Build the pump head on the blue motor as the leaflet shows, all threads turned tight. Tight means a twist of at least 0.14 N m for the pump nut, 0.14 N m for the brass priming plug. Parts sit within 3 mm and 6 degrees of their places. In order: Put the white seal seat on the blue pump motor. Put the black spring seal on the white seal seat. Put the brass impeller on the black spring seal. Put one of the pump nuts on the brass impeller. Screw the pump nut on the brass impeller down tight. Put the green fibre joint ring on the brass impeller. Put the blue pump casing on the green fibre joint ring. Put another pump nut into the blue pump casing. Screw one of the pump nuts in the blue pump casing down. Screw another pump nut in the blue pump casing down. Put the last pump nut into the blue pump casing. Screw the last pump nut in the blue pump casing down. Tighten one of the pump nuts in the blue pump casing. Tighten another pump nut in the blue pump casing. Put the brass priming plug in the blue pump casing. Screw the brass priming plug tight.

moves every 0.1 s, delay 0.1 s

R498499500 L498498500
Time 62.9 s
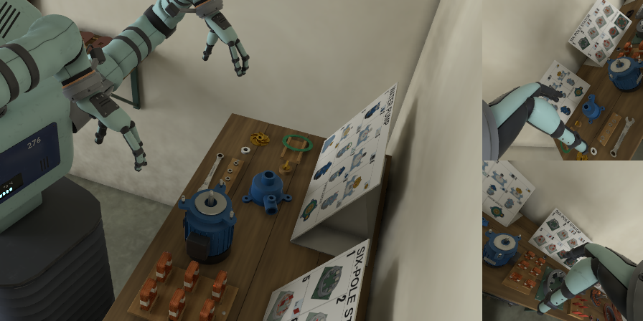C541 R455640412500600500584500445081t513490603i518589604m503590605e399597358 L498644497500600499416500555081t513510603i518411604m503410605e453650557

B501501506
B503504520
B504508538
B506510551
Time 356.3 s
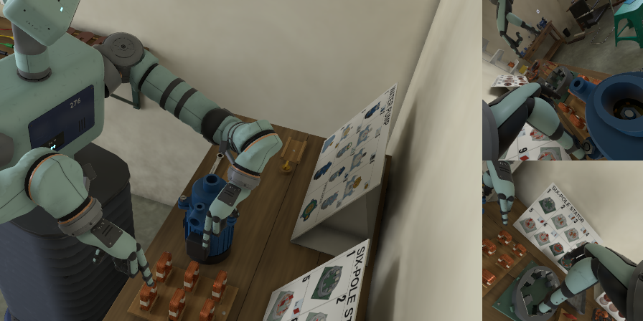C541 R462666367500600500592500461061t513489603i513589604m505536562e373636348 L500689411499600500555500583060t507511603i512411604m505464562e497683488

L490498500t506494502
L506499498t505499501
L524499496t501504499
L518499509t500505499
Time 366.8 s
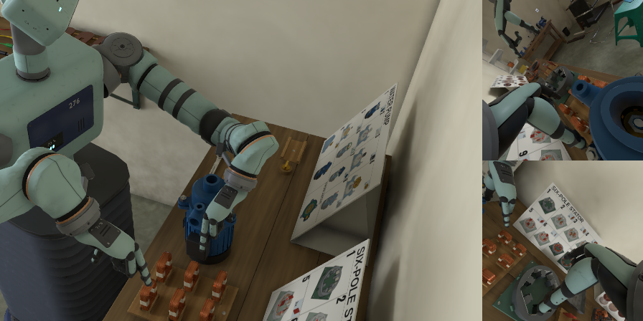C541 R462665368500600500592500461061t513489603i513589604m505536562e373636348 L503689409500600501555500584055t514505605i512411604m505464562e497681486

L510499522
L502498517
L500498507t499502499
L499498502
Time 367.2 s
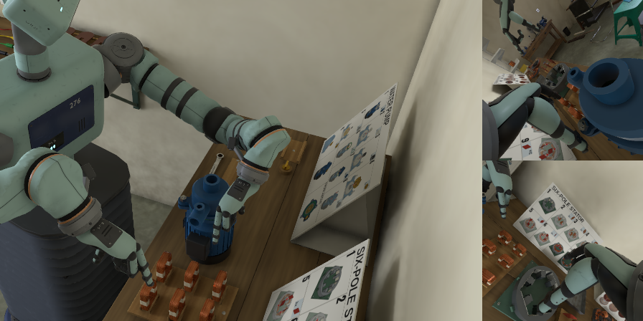C541 R462665368500600500592500461061t513489603i513589604m505536562e373636348 L505689415500600500555500584059t513510604i512411604m505464562e498683491

hold
hold
hold
hold
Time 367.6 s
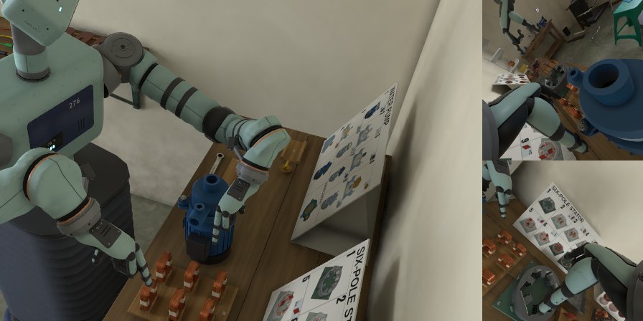C541 R462666367500600500592500461061t513489603i513589604m505536562e373636348 L505690415500600500555500584060t513510603i512411604m505464562e498683491

hold
hold
hold
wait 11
L492498504
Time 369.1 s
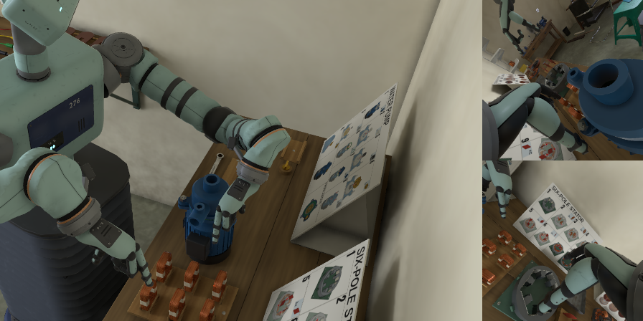C541 R462665368500600500592500461061t513489603i513589604m505536562e373636348 L505689415500600500555500584060t513510603i512411604m505464562e498683491

L487498506
L490498501
L494498495
L498499492
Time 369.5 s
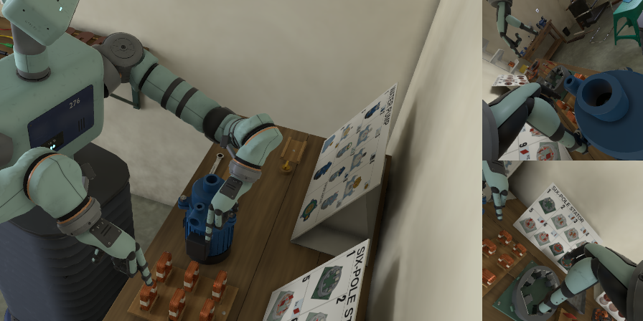C541 R462665368500600500592500461061t513489603i513589604m505536562e373636348 L501689415500600500554500584062t513512602i512411604m505464562e498684491

L500499492t500498501
L497499492
L494498493t499494502
L492498497t500491503
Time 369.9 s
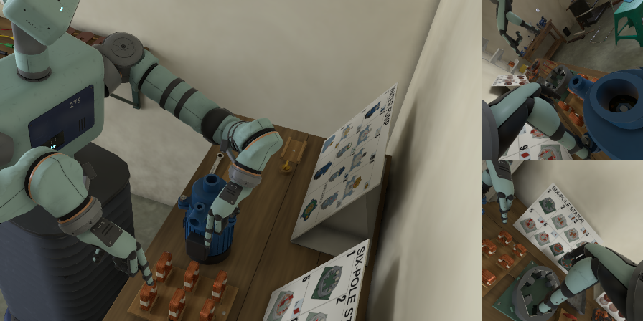C541 R462666368500600500592500461061t513489603i513589604m505536562e373636348 L501689411500600500555499584067t511517601i512411604m505464562e497683488

L490499500t502490504
L488499500t504490504
L491499498t507490504
L507499496t510490504
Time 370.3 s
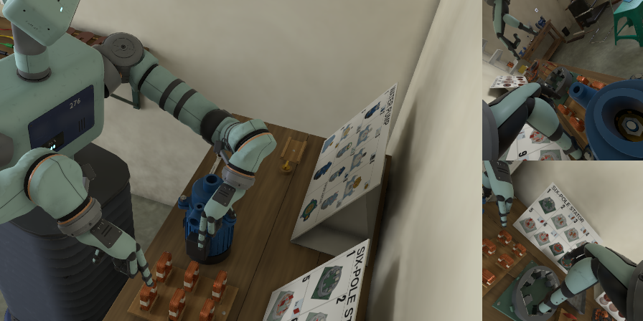C541 R462666367500600500592500461061t513489603i513589604m505536562e373636348 L498689410501600501555499583060t507510603i512411604m505464562e497683487

L523499497t509495502
L514498512t502503499e502502506
L498499526t499506498
L493499518
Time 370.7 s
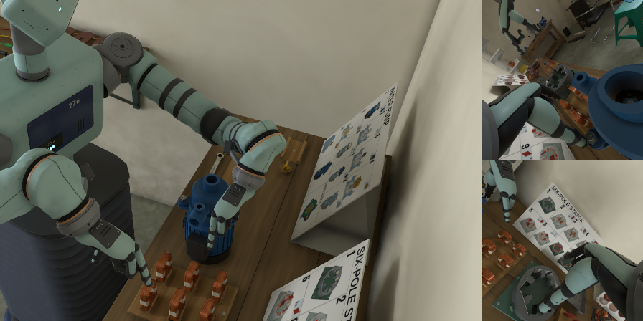C541 R462666367500600500592500461061t513489603i513589604m505536562e373636348 L503689414500600500555500584055t509505604i512411604m505464562e498684490

L494498502t504507499
L497498494t505504499
L499498492
L497499493t504498501
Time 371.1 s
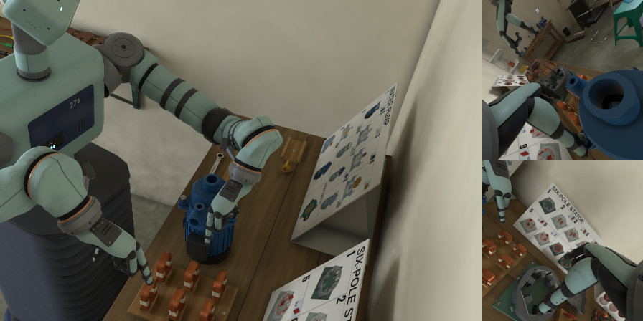C541 R462665368500600500592500461061t513489603i513589604m505536562e373636348 L502689413500600500555500584065t512515601i512411604m505464562e497683489

L495499495
L493499498t503493503
L490499500t503490504
L489499499t504488505
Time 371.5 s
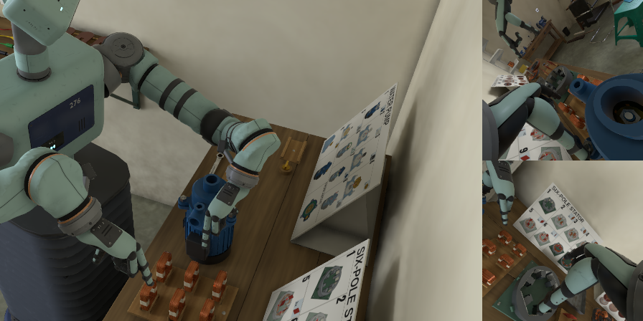C541 R462665368500600500592500461061t513489603i513589604m505536562e373636348 L500689411501600501555499584069t509519599i512411604m505464562e497683488

L491499497t506486506
L507500495t507485506
L522500497t510490504
L515501513t504490503
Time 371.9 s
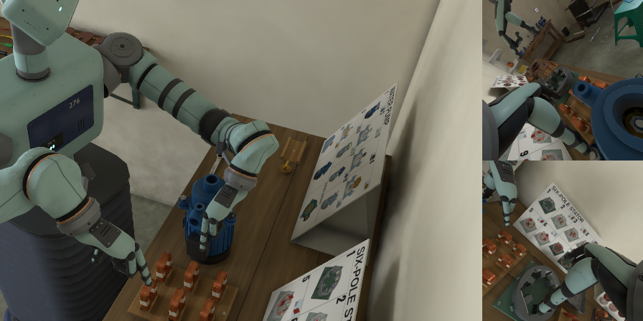C541 R461665368500600500592500461061t513489603i513589604m505536562e373636348 L502689409501600501555499584058t516508604i512411604m505464562e497681486

L500501526t500498501e505515520
L494499517t497505499
L494499502t504512497
L496498495t505510497
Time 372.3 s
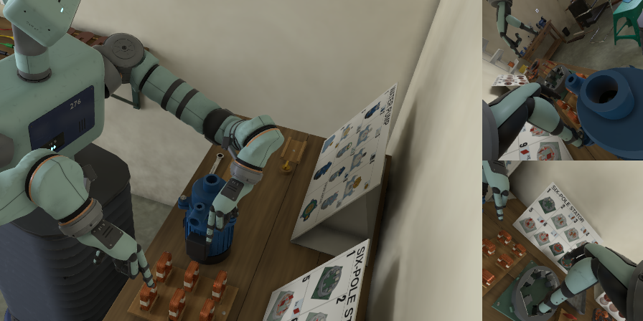C541 R463666368500600500592500461061t513489603i513589604m505536562e373636348 L502689414500600500555500584057t509507604i512411604m505464562e498684490

L497498493t506507498
L497498494t506504499
L495497495
L492498497t505498501
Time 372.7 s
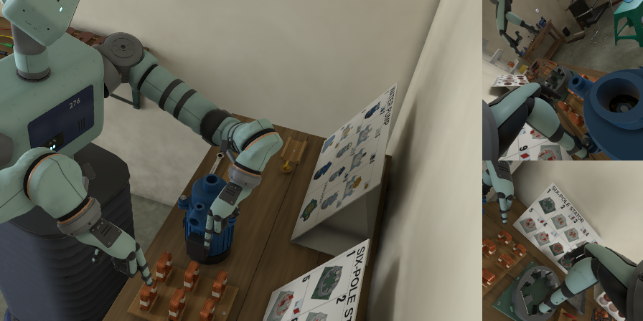C541 R462666368500600500592500461061t513489603i513589604m505536562e373636348 L501689411500600500555500584067t512517601i512411604m505464562e497683488

L490498500t505495502
L488498499t507491504
L490499497t508488505
L507499495t509486507
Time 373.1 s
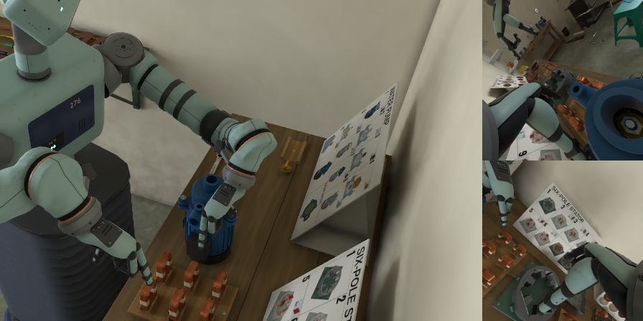C541 R462665368500600500592500461061t513489603i513589604m505536562e373636348 L498689410501600501555499583068t508518600i512411604m505464562e496683487

L524501497t510486506
L522502509t505486505
L511501521t500494502
L503498518t496503499
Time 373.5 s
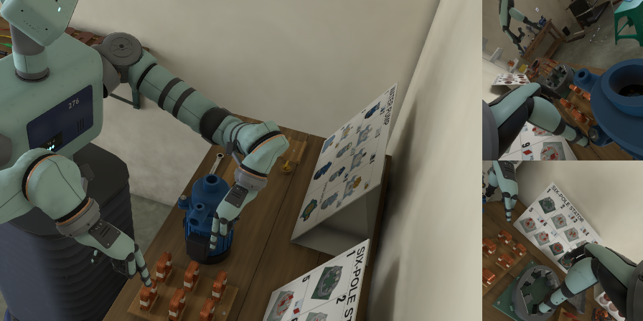C541 R462666367500600500592500461061t513489603i513589604m505536562e373636348 L505690413500600500555499584054t518504605i512411604m505464562e498682490

Lt495506498
hold
Lt498503499
hold
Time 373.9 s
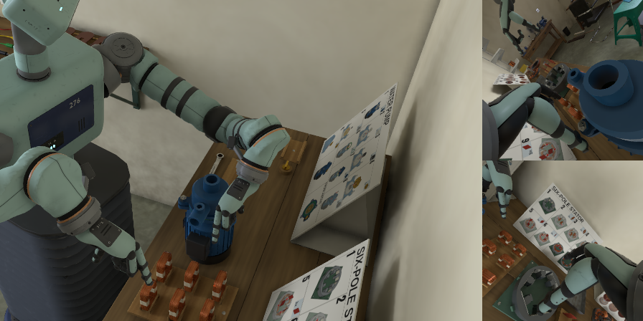C541 R462665368500600500592500461061t513489603i513589604m505536562e373636348 L505689415500600500555500584060t513510603i512411604m505464562e498683491

hold
L493499505
L487499507499500501500
L489498501e496506498
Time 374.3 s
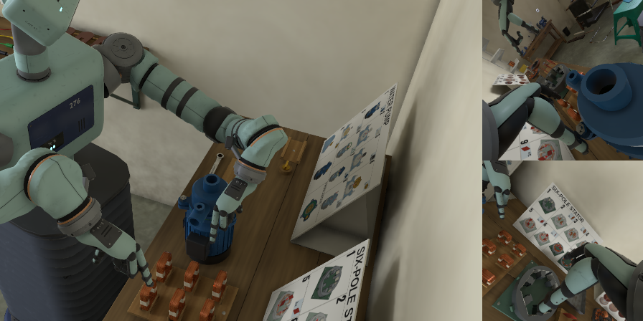C541 R462666368500600500592500461061t513489603i513589604m505536562e373636348 L502689416500600500555501584061t513511603i512411604m505464562e499684492

L494499494500500500500
L498499492
L499499493t499497501
L498499493t498494502
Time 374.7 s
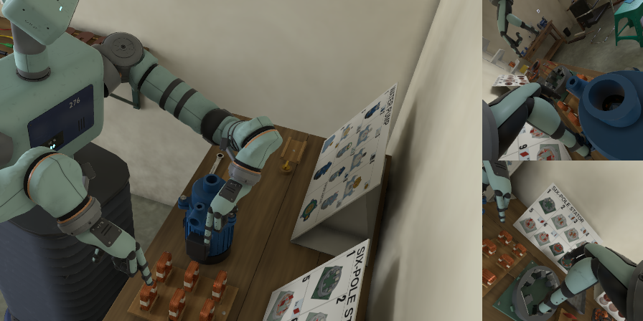C541 R462665368500600500592500461061t513489603i513589604m505536562e373636348 L501689413500600500554500584067t514517601i512411604m505464562e497684489

L495498494t498492503
L492498497t499489504
L490498499t501488504
L488499498t505488505
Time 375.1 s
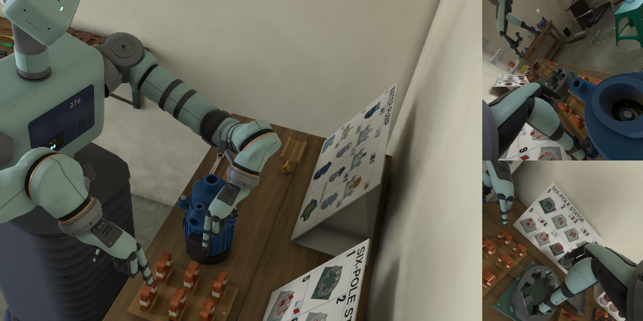C541 R462666368500600500592500461061t513489603i513589604m505536562e373636348 L500689411500600500555500584063t506514601i512411604m505464562e496684488

L490499497t508490504
L508498496t508496502
L525498498t502503499
L516499513t500505498
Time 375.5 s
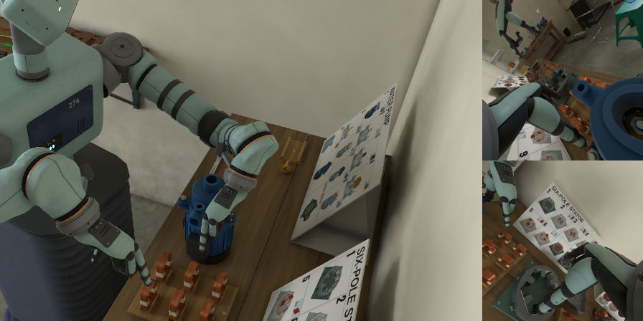C541 R462665368500600500592500461061t513489603i513589604m505536562e373635348 L502689409499600500555500584055t514505605i512411604m505464562e496682486

L498499526t499506498
L492499517
L493498501e496503495
L496498493
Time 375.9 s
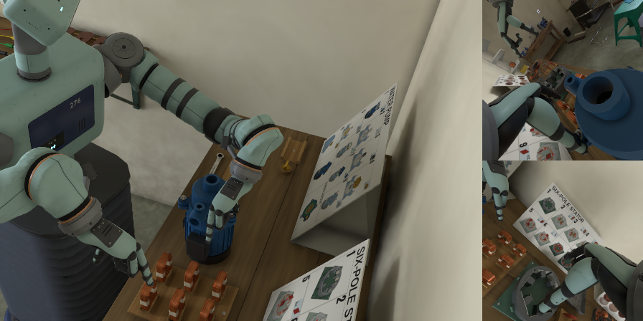C541 R462665368500600500592500461061t513489603i513589604m505536562e373635348 L502689415500600499555501584062t512512603i512411604m505464562e497685491

L498499491
L498499493t500495502
L495498494t500493503
L492498497t501491503
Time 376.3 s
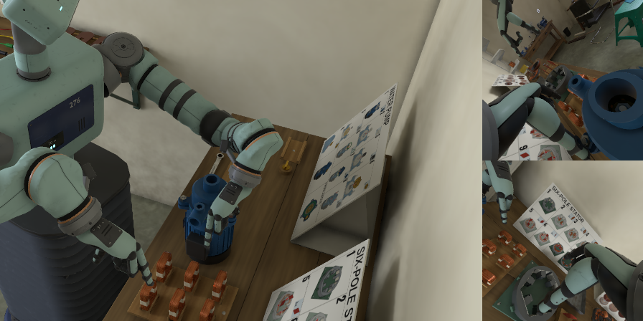C541 R462666368500600500592500461061t513489603i513589604m505536562e373635348 L501690412500600500555500584067t511518600i512411604m505464562e496684488

L490498499t502489504
L488498498t506488504
L490499497t509489504
L507499496t511490504
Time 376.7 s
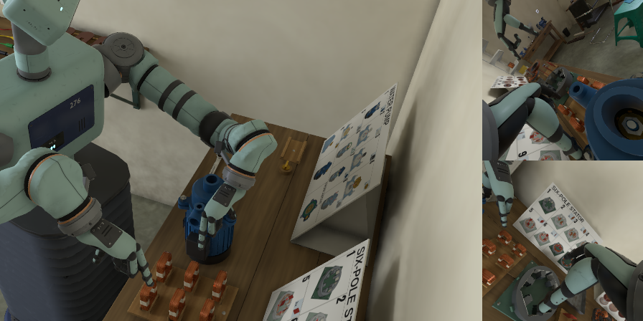C541 R462666367500600500592500461061t513489603i513589604m505536562e373635348 L498689410500600500555500583058t510508603i512411604m505464562e496684487

L523498498t505499501
L515498512t500504499
L498499526t498505499
L492499517t498504499
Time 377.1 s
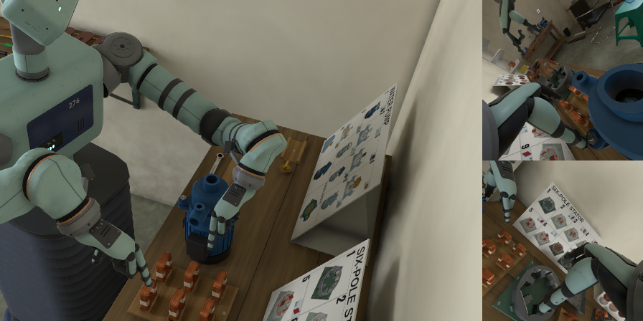C541 R462666367500600500592500461061t513489603i513589604m505536562e373635348 L503689414500600500555500584058t509508604i512411604m505464562e498684491

L494498501
L497498493t503501500
L498499492
L497499493
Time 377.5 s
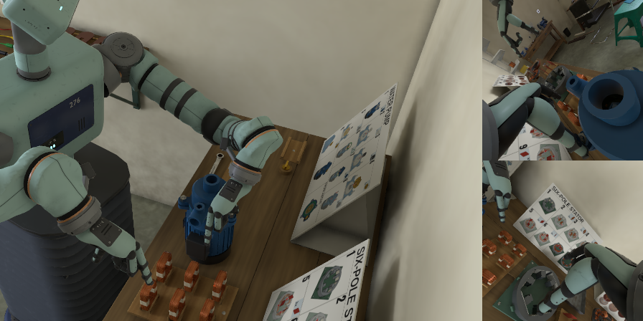C541 R462665368500600500592500461061t513489603i513589604m505536562e373635348 L501689413500600500555500584066t513516601i512411604m505464562e497684489

L495498495t501494503
L492498497t501491504
L490499499t502489504
L489499498t504487505e495506495
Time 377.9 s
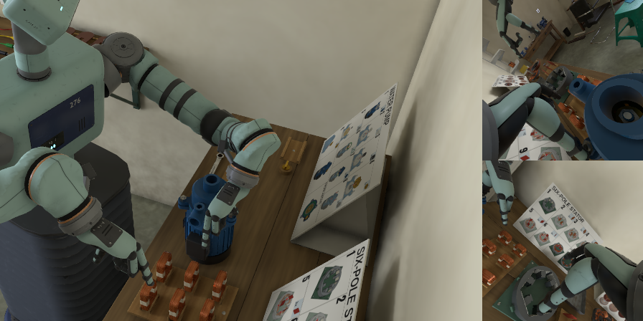C541 R462665368500600500592500461061t513489603i513589604m505536562e373635348 L500689411500600500555500584069t508519599i512411604m505464562e497683488

L490499496t507485506e495504493
L507500494t511485506e497497493
L524500497t510488504
L522502510
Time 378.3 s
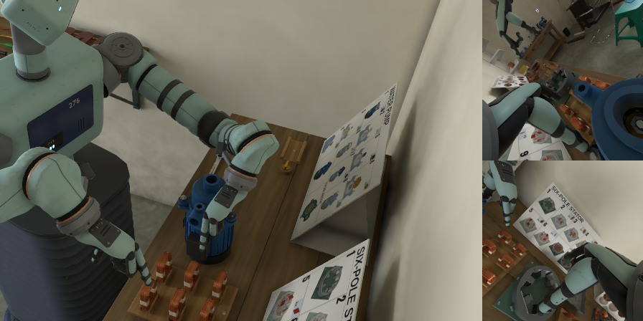C541 R461665368500600500592500461061t513489603i513589604m505536562e373635348 L502688409500600501555499584058t519508604i512411604m505464562e496681485

L512503521t498494502
L504499517t496505499
Lt496508498
Lt496507498
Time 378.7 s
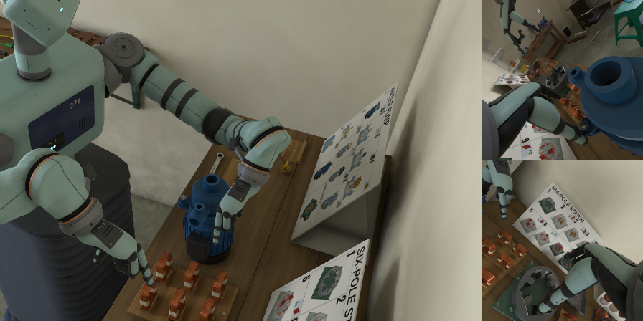C541 R463665368500600500592500461061t513489603i513589604m505536562e373636348 L506690415500600500554501584056t515506605i512411604m505464562e498683490

L498498501
Lt499502499
hold
hold
